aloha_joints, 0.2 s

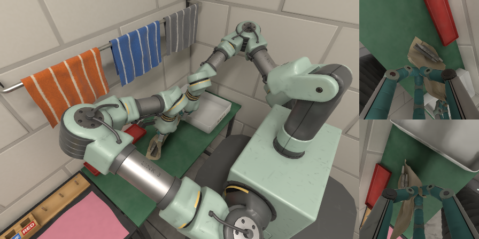R joints 116 35 -114 129 -124 84 70, 457 -143 988, 34 0 -94, -94 -1 -34, 1, tips 0 -9 143, 8 4 143, -8 4 143. L joints 118 15 -108 121 -117 86 80, 441 22 1013, 34 0 -94, 94 0 34, 0, tips 0 9 143, 5 -3 142, -5 -3 141. Torso joints 346. Base. Camera 49 362 1625, 45 -53 -72, -78 -62 -3
[2.055, 0.269, -1.886, 2.112, -2.038, 1.505, 1.393, 0.00, 0.000, 0.009, 0.143, 0.005, -0.003, 0.142, -0.005, -0.003, 0.141, 2.027, 0.616, -1.992, 2.250, -2.162, 1.465, 1.217, 0.01, 0.000, -0.009, 0.143, 0.008, 0.004, 0.143, -0.008, 0.004, 0.143, 0.346, 0.000, 0.000, 0.000]

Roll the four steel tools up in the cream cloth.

[2.056, 0.260, -1.879, 2.137, -2.044, 1.512, 1.424, 0.19, 0.000, -0.014, 0.127, -0.022, 0.012, 0.117, 0.021, 0.012, 0.117, 2.043, 0.620, -2.007, 2.293, -2.168, 1.461, 1.257, 0.19, 0.000, 0.014, 0.127, -0.022, -0.012, 0.116, 0.021, -0.012, 0.116, 0.346, 0.000, 0.000, 0.000]
